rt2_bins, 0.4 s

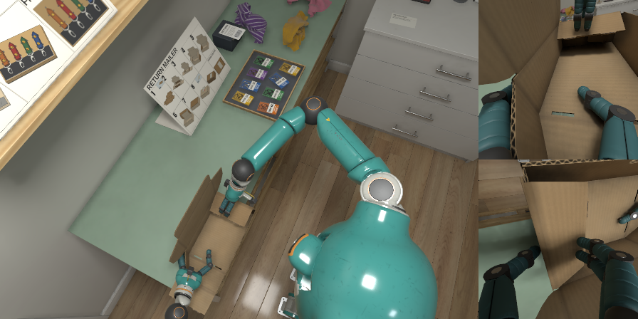R 453 -100 915, 14 26 -95, 8 96 28, 55, tips 0 -36 145, 12 36 146, -12 35 146. L 494 95 873, 23 -90 -36, -96 -16 -23, 60, tips 0 39 145, 12 -39 147, -12 -37 147. Base. Camera 218 178 2032, 23 -37 -90, -90 -43 -5

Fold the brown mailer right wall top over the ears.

0 132 123 105 85 131 141 173 128 132 128 128 125 128 128 126 128 128 128 128 128 128 128 133 128 128 128 128 128 128 128 128 128 128 128 128
